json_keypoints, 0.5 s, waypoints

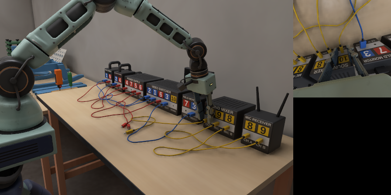R 649 -206 64, 29 -1 -96, 1 100 0, 34. Base. Camera -70 -751 415, 59 75 -30, 79 -61 0
{"arm": {"points": [614.7, -205.6, 179.3, 648.7, -233.4, 64.5, 649.5, -179.4, 64.3]}, "base": [0.0, 0.0, 0.000]}

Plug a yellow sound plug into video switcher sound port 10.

{"arm": {"points": [603.3, -206.4, 193.5, 637.5, -233.9, 78.6, 637.8, -179.9, 78.5]}, "base": [0.1, -0.1, 0.000]}
